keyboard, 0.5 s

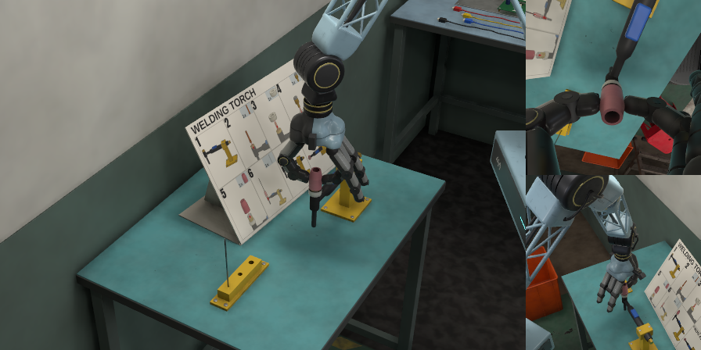R 111 1017 1432, 2 100 0, 97 -2 -23, 23, tips 0 -26 158, 30 99 175, 0 21 159, -30 98 176. Camera 1196, 0 57 82, 100 0 0

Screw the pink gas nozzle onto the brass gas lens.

> f1 s1 e37 j1 x15
